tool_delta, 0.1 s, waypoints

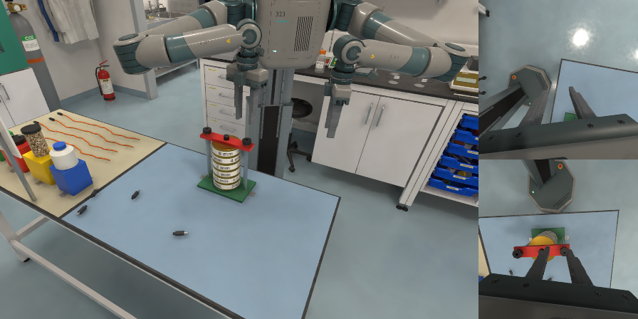R 28 409 833, 0 100 0, 78 0 -62, 44. L 316 443 823, 0 100 1, -15 1 -99, 56. Base. Camera 712, 1 57 82, 100 -2 0

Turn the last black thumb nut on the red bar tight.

R519479476501500499500 L500500500500498501500 B500500501
